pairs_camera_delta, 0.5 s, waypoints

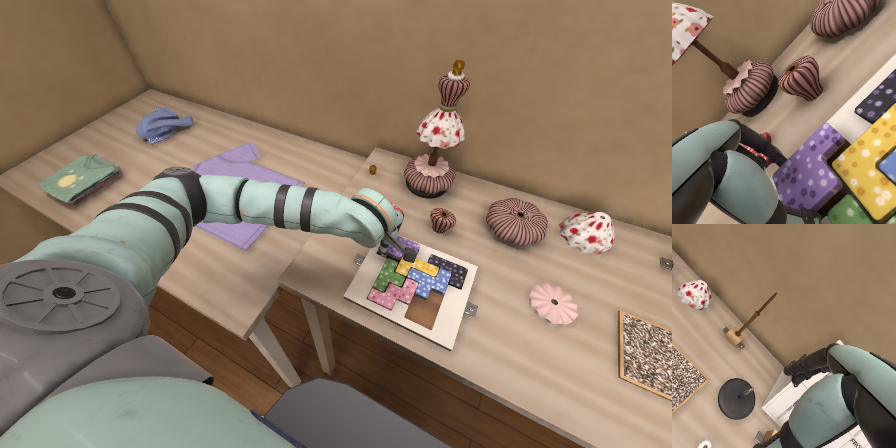R 647 155 181, 4 62 79, 48 -70 53, 81, tips 13 -10 103, 18 89 104, 3 89 105. L 115 38 648, 6 63 77, -48 70 -53, 31, tips 13 -9 105, 13 -68 106, 5 -38 52. Base. Head 29 48. Camera 567, -4 -62 -78

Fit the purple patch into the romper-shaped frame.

R: position x=+0 y=+0 z=+0 thumb thumb_x=+0 thumb_y=+0 thumb_z=+0 | L: position x=+0 y=+5 z=+5 grip=-15 thumb thumb_x=+1 thumb_y=-12 thumb_z=-1 index index_x=+1 index_y=+11 index_z=-1 middle middle_x=+0 middle_y=+0 middle_z=+0 | base forward=+0 left=+0 turn_left=+0.0
